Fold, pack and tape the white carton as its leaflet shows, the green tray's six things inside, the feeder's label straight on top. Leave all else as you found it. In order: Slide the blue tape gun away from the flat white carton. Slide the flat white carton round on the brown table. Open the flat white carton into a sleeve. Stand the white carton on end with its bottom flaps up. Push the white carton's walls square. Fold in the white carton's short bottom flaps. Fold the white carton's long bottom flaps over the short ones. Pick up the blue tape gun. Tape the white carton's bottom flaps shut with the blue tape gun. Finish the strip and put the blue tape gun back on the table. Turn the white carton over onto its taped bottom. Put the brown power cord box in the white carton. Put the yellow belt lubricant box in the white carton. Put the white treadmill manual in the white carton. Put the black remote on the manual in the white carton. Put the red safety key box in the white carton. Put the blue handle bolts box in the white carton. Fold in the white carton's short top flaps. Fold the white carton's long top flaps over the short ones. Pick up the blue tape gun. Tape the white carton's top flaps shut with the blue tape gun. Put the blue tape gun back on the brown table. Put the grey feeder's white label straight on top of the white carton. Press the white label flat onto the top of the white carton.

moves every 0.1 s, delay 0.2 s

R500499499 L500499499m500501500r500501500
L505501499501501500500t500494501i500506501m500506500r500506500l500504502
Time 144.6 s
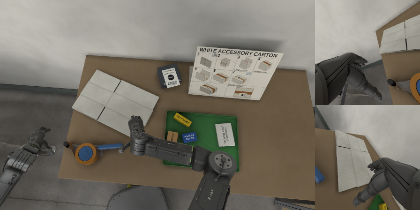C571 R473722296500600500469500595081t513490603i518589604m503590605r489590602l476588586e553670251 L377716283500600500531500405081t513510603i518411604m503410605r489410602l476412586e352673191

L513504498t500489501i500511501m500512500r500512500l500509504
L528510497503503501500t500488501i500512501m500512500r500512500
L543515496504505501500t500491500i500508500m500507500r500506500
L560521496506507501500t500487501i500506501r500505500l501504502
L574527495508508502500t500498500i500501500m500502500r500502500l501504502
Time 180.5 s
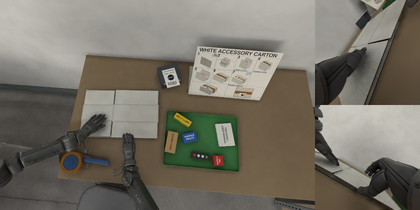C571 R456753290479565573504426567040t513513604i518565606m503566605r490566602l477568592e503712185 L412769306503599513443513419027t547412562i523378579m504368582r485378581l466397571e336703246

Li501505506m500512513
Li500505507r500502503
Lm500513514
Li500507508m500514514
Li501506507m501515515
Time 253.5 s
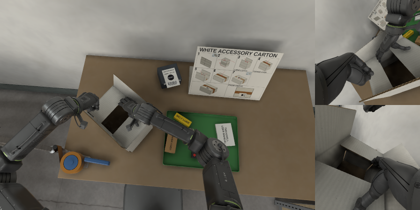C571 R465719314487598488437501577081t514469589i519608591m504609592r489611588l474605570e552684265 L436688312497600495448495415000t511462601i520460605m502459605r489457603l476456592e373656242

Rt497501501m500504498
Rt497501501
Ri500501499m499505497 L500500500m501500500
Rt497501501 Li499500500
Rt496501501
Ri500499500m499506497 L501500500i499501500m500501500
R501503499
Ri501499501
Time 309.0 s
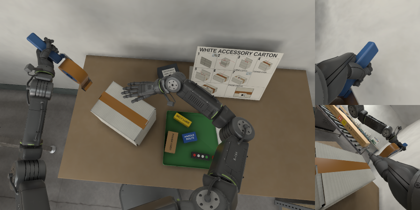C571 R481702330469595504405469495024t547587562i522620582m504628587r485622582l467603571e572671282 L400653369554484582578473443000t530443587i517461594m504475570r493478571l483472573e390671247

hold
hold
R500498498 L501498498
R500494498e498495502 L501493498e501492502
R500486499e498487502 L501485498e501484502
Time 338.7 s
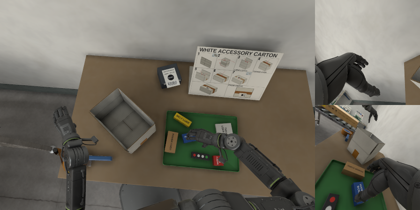C571 R546733283480598496412484544075t512496605i518583605m503583605r489584602l476583588e606655222 L403695303462576552535564432070t512502605i517420605m503419605r489419602l477419589e420704194

R503510494 L482513484498491496500
hold
R500501498501499498500 L496503495
hold
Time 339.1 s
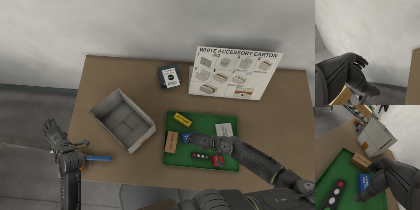C571 R549739280499600499407499536075t512496605i518583605m503583605r489584602l476583588e607649230 L393702294462581543554558439070t512502605i517420605m503419605r489419602l477419589e419704189

hold
hold
hold
hold
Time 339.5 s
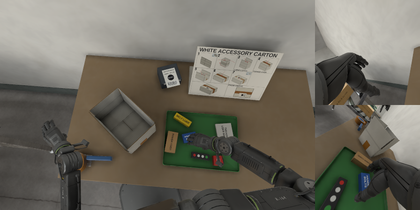C571 R549740280500600500406500535075t512496605i518583605m503583605r489584602l476583588e608649231 L392703293461582542555557440070t512502605i517420605m503419605r489419602l477419589e419704188

R499500499 L499500499
L498500499
hold
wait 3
R499497499 L499498498
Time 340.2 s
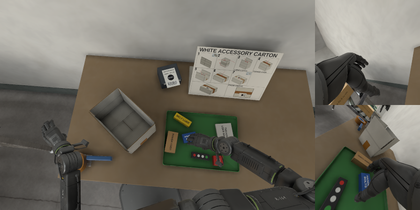C571 R549740280500600500406500535075t512496605i518583605m503583605r489584602l476583588e608649231 L391703293461582542555557439070t512502605i517420605m503419605r489419602l477419589e419704188

R499491499e500492501 L499491498e499492500
R499482499e500483501 L499482498e499483500
R499473499e500474500 L499473499e499475501
R499466499e501468500 L500467499e499472502
R499466499e501468500 L500467499e499471502
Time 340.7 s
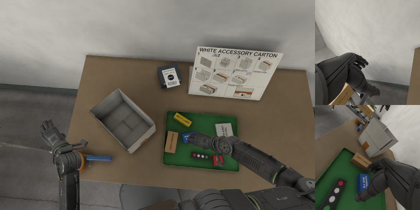C571 R548737280500600500406500535075t512496605i518583605m503583605r489584602l476583588e608647231 L391700293461582542555557439070t512502605i517420605m503419605r489419602l477419589e419702188

R500468499e501469500 L500469499e500471501
R500471499e500471500 L499471499e500471500
R500475499e499475500 L499475499e501471498
R499483499e499482500 L499483498e501477497
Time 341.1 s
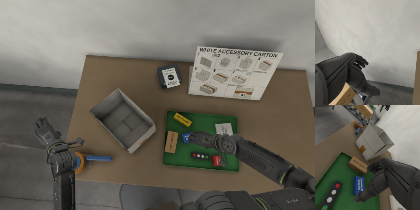C571 R548726280500600500406500535075t512496605i518583605m503583605r489584602l476583588e608637231 L392690293461582542555557439070t512502605i517420605m503419605r489419602l477419589e418693189

hold
hold
R499498499
hold
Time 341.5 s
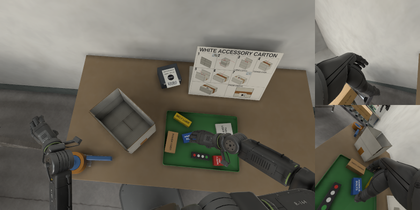C571 R548721280500600500406500535075t512496605i518583605m503583605r489584602l476583588e607630231 L392685293461582542555557439070t512502605i517420605m503419605r489419602l477419589e419685188

hold
B501502504
B504511516
L498500499 B507523533
B509533546
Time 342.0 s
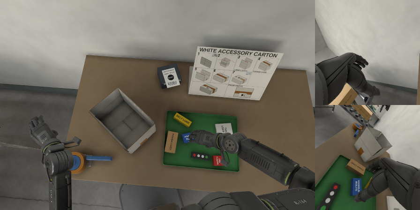C571 R547721281500600500406500534075t512496605i518583605m503583605r489584602l476583588e607630231 L390684292461582542556557440070t512502605i517420605m503419605r489419602l477419589e418685188

B510534549
B509528539
B505515522
hold
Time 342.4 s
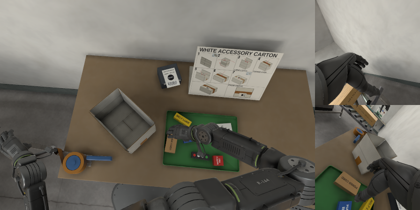C571 R520721287501600500402501521075t512496605i518583605m503583605r489584602l476583588e589630245 L362685278456582536563557448070t512502605i517420605m503419605r489419602l477419589e406685179

hold
hold
hold
hold
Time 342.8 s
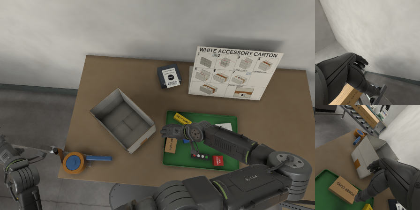C571 R518721288500600500402500519075t512496605i518583605m503583605r489584602l476583588e583630248 L361684275455582536564558449070t512502605i517420605m503419605r489419602l477419589e404685176

hold
hold
hold
hold
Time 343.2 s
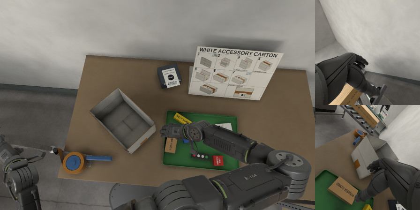C571 R516721288501600500402501519075t512496605i518583605m503583605r489584602l476583588e583630249 L359685275455582535564557449070t512502605i517420605m503419605r489419602l477419589e403685176

hold
hold
hold
R500504498 L499500498
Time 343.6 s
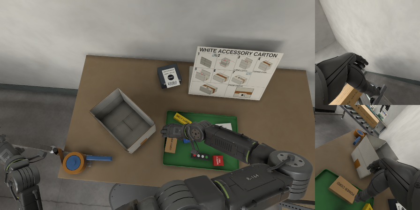C571 R517721288500600500402500519075t512496605i518583605m503583605r489584602l476583588e583630249 L360684275455582535564557449070t512502605i517420605m503419605r489419602l477419589e403685176

R502510498
R504521498 L501499497
R505531499
R503538498
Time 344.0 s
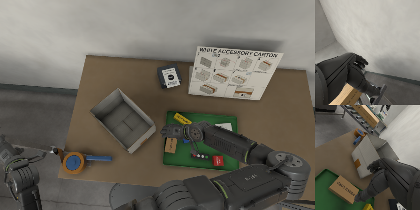C571 R517723288500600500402500519075t512496605i518583605m503583605r489584602l476583588e583631248 L360684275455582535564557449070t512502605i517420605m503419605r489419602l477419589e403685176

R502541498 L499500497
R500536498 L499500497
R499528498
R499517498 L500499497
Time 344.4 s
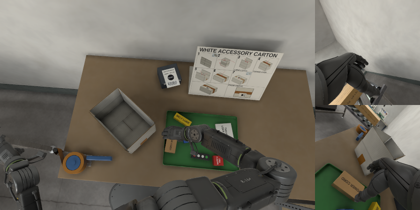C571 R518735288500600500402500519075t512496605i518583605m503583605r489584602l476583588e580641245 L360684275455582535564557449070t512502605i517420605m503419605r489419602l477419589e404685176

hold
hold
hold
L499500499
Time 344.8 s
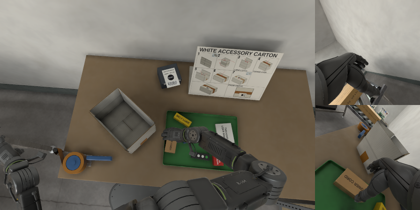C571 R518741287500600500402500519075t512496605i518583605m503583605r489584602l476583588e577648243 L360684274455582535564557449070t512502605i517420605m503419605r489419602l477419589e404685175

hold
R500500499
R499506499
R499513499
R499525499500501500500
R499534499
R498537499
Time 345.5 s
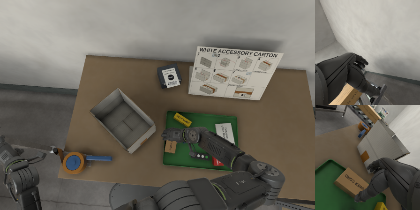C571 R518742287500600500402500519075t512496605i518583605m503583605r489584602l476583588e576649242 L360684274455582535564557449070t512502605i517420605m503419605r489419602l477419589e404685175

R498534498
R498526499
R499518499
R499511498
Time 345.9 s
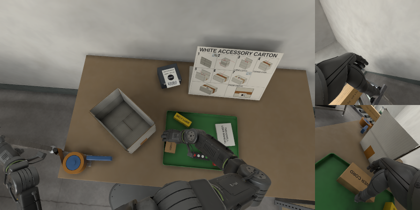C571 R518753287500600500402500520075t512496605i518583605m503583605r489584602l476583588e570659240 L360684274455582535564557449070t512502605i517420605m503419605r489419602l477419589e404685175

hold
hold
hold
hold
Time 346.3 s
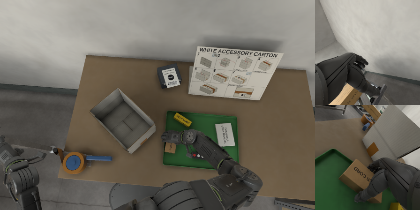C571 R518758287500600500402500520075t512496605i518583605m503583605r489584602l476583588e566662240 L360684274455582535564557449070t512502605i517420605m503419605r489419602l477419589e404685175

Rt500503500i500497500m500497500r500498500l500499501
Rt500508500i500492500m500492500r500492500l500494502
Rt500512500i500488500m500488500r500489500l501490503
Rt500511500i500489500m500488500r500489500l500488502
Ri500495500m500493500l500496501
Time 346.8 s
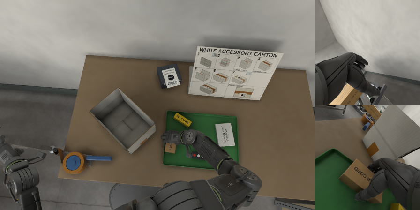C571 R517758287500600500402500520065t512501605i518578605m503578605r489579602l477579590e566662240 L360684274455582535564557449070t512502605i517420605m503419605r489419602l477419589e404685175

Rt501508500m500497499r500497500
Rt502526497i500490500m500493499l500501500
Rt504542489i499480497m500488498r500494499l500499500
Rt504542488i499478497m500486498
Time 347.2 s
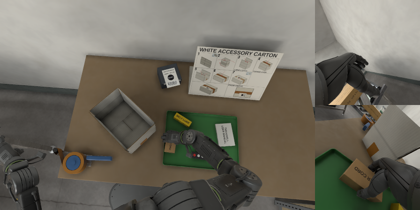C571 R517758287500600500402500520054t512506605i518571605m503576605r489571602l477573592e566662240 L360684274455582535564557449070t512502605i517420605m503419605r489419602l477419589e404685175

Rt506543485i499474495m500482497r501492499l500496501
Rt507543484i500473494m501481496l500495501
hold
R501499499t507541486i500475495m500484497
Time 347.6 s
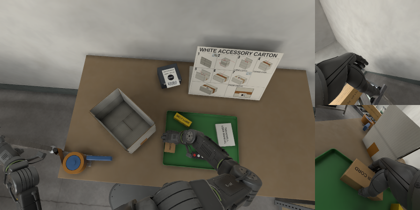C571 R517758287500600500402500519050t510510605i517571606m503575605r489573602l477574592e566662240 L360684275455582535564557449070t512502605i517420605m503419605r489419602l477419589e404685175

Rt506537489i499481496m500488498r500493500l499496501
Rt506529494i499485498m500491499r499495500l499497501
R500498499t505521497i499489499m500493499r499497500l499498500
R500492499t505516498i499492499m500495499
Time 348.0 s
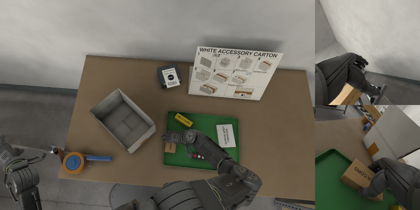C571 R517758287500600500402500519050t511509605i518570605m504572605r490572602l477573592e566662240 L360684275455582535564557449070t512502605i517420605m503419605r489419602l477419589e404685175

R500483499t505514499i499493500
R500468500t504517498i499492499m500497500r500496500l499498500
R498455500500501501500t502526496i499486499m500494500r500495500l500498500
R493443502501502504500t502540489i499479497m500491499r500494500l500497500
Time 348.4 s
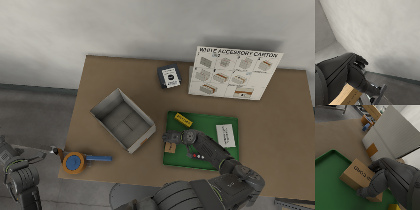C571 R518755287500600500402500520051t514507605i518570605m504571605r489571602l477571592e568661240 L360684275455582535564557449070t512502605i517420605m503419605r489419602l477419589e404685175

R487435505502503507500t502544485i500474495m500488498r501493499l500497500e527456510
R480430508502504510500t501545483i500472494m500486497r501493499l500497500
R474428511503505513500i500471493r501492499l500496501
R469427513503506515500t499543484i500473494m501487497r501493499
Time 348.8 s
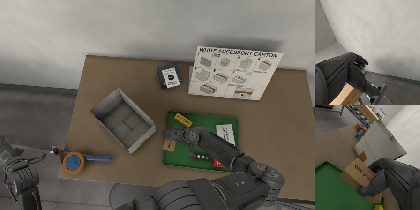C571 R516738289497600502403496522049t516510605i517571605m503571605r489570602l477569591e576649242 L360684275455582535564557449070t512502605i517420605m503419605r489419602l477419589e404685175

R467427515503507516500t498537488i500478496m501489498r501494500l501497500
R463433518503508515500t496530493i500483498m501492499r501496500l501499500e507476511
R458442520503509512500t495522496i500487499m501494500r500497500l501500500e502475528
R454457522502510508500t494516498i501490500m501496500r500498500e495493529
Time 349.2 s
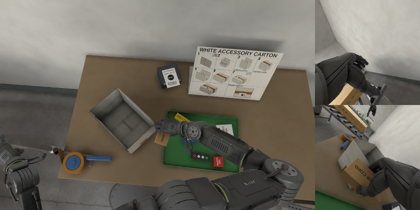C571 R506716294482598506406481529049t516509605i517570605m503570605r490570602l477568592e581638244 L360684275455582535564557449070t512502605i517420605m503419605r489419602l477419589e404685175

R451470523500510504500t494513499i501492500m500497500r500498500e485528513
R447481525499512501500t496513498l501500500e472562499
R440487529498514497500t499522497i500490499m500496499l500499500e453584499
R433492534497516493500t502536491i499483497m500492498r501495499
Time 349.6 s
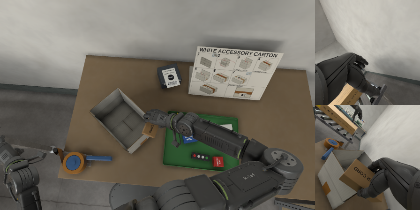C571 R492703301475596509411474537051t511506605i518569606m504570606r489570602l477570592e581635250 L360684275455582535564557449070t512502605i517420605m503419605r489419602l477419589e404685175

R426495538495517490500t505548483i499476494m500488497r501493499l500497501
R423498540493517487500i499475494
R423499539492516486500
R428499535492515485500t504544485i500477495l500498500
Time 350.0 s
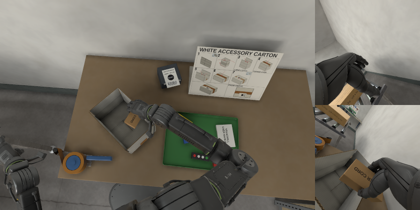C571 R473702311484598507417482553049t511508604i518569605m503570605r490570602l477571592e564661253 L360684274455582535564557449070t512502605i517420605m503419605r489419602l477419589e404685175

R442498527493512488500t502538489i500480496m501490498r500495500l500499500
R457497517495508491500t501529494i500485498m501493499r500496500
R475497509t499521497i500489499m501495500r500498500
R488498503499502497500t499516498i500491499m500496500r500498500l500499500
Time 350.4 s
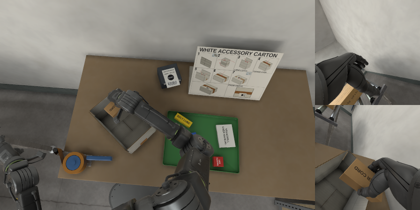C571 R453702322499600499425500566049t513508605i518570605m503570605r490571602l477571592e535674266 L359684275455582535564557449070t512502605i517420605m503419605r489419602l477419589e404685175

Rt498512499i500493500m500497500
Rt499514498i500492499
Rt500523496i499488498m500494499r500497500
Rt502537490i499480496m500490498r500495499l500498500
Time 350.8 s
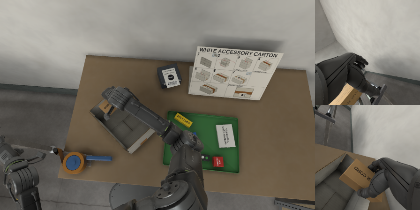C571 R448702324503600498427504568051t512507605i518570605m504571606r489571602l477571592e526674270 L360684274455582535564557449070t512502605i517420605m503419605r489419602l477419589e404685175

R500501499t504548483i499474494m500487497r500493499l500497500
R500506499501500501500
R500515499502501502500t504545484l500497501
R501528499502502502500t503542486i500477496m501489498l500496501
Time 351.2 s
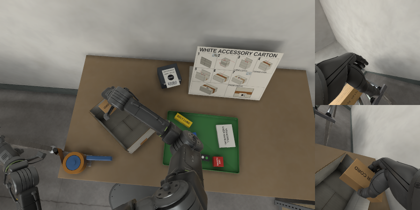C571 R448702324503600498427504568049t512508604i517569605m503570605r489570602l477570591e526674270 L360684274455582535564557449070t512502605i517420605m503419605r489419602l477419589e404685175

R500540499t502535490i500481497m501491498r501495500l500497500
R500550500498502498500t500527494i500485498m501493499r501497500l500499500
R499557500494502494500t498520497i500489499m500495499
R499562500492501491500t497515499i500491500m500496500r500498500
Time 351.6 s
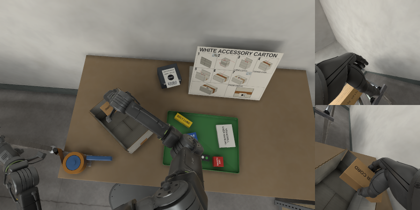C571 R448712324501600499428501569049t513508604i517570605m503570605r489570602l477569592e526676267 L360684274455582535564557449070t512502605i517420605m503419605r489419602l477419589e404685175

R499564500491501491500t497513499i500493500m500497500l501499500
R500565499493500493500t499515499i500491500
R500562499496500495500t500524496i500488498m500495499r500497500
R501556498t502537490i500481496m500491498r500495500l500498500
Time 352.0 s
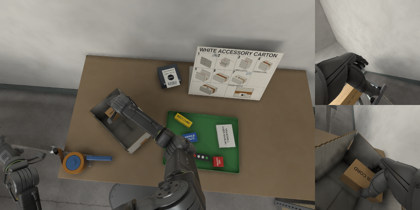C571 R448731325509599490429513569051t511507605i517570606m503570606r489570602l477570592e520677267 L360684275455582535564557449070t512502605i517420605m503419605r489419602l477419589e404685175

R501547499t504548483i500474494m500487497r501493499l499497501
R501537498
R501527499t504545484i499475495
R500518499t503542486i499477496m501489498l500498500
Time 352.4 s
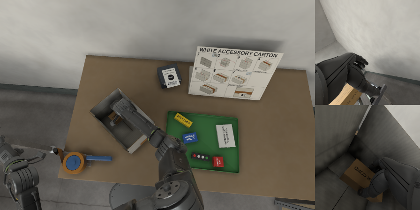C571 R448749324513598487430518569049t512508604i518569605m503570605r489570602l477570592e513678267 L360684274455582535564557449070t512502605i517420605m503419605r489419602l477419589e404685175

R500511499t502535491i499481497m501491499r500496500l501499500
Rt500526495i500485498m501493499r500497500
Rt499519497i500489499m500495499r500498500
Rt498514498i500491499m500496499r500498500l500499500
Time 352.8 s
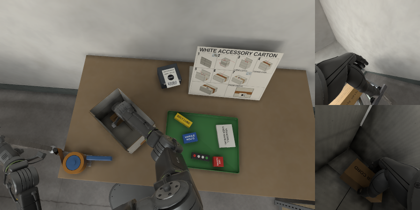C571 R448755324513598488430518569049t513509605i518570605m504571606r490571602l477570592e509677267 L360684274455582535564557449070t512502605i517420605m503419605r489419602l477419589e404685175

Rt498512499i500493500m500497500
Rt499516498i500490499
Rt501527495i500486498m500494499r500496500
Rt503540489i500478496m500489498r500494499l500498500
